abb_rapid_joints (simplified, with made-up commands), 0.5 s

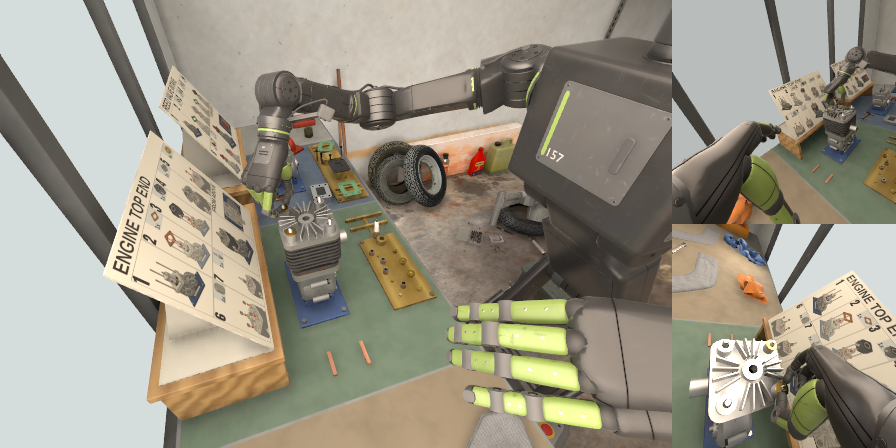R joints 68 36 -46 77 78 -83 -19, 579 -193 239, -8 -1 -100, 63 77 -6, 7, tips 18 31 107, 18 61 108, 6 45 62, -10 42 56, -22 42 51. L joints 81 87 -64 123 112 -47 15, 411 231 359, 4 -51 -86, -88 38 -27, 96, tips 8 30 114, 22 -117 119, 4 -118 124, -14 -119 117, -38 -123 85. Torso joints 459. Base. Camera 610 320 623, -20 -73 -65, -95 30 -4
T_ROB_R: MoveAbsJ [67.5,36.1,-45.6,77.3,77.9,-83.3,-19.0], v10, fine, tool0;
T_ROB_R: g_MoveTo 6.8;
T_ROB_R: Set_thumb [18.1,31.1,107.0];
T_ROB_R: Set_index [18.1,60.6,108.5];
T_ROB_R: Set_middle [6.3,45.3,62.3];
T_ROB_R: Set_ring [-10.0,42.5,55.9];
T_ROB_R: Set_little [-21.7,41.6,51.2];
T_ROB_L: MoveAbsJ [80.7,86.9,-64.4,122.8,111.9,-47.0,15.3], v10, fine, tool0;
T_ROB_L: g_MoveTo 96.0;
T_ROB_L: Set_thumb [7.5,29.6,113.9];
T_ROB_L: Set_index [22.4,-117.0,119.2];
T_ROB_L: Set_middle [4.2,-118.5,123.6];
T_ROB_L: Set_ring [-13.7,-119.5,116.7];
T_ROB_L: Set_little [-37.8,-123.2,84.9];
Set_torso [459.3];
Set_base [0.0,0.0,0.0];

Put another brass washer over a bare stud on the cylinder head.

T_ROB_R: MoveAbsJ [67.7,35.9,-45.6,76.9,78.1,-83.4,-19.6], v10, fine, tool0;
T_ROB_R: g_MoveTo 8.6;
T_ROB_R: Set_thumb [18.0,29.1,107.0];
T_ROB_R: Set_index [18.1,62.6,108.4];
T_ROB_R: Set_ring [-10.4,42.0,56.4];
T_ROB_R: Set_little [-21.4,41.6,51.3];
T_ROB_L: Set_thumb [8.0,29.7,114.1];
T_ROB_L: Set_index [22.2,-117.4,118.9];
T_ROB_L: Set_ring [-13.7,-119.9,117.0];
T_ROB_L: Set_little [-37.5,-123.8,85.0];
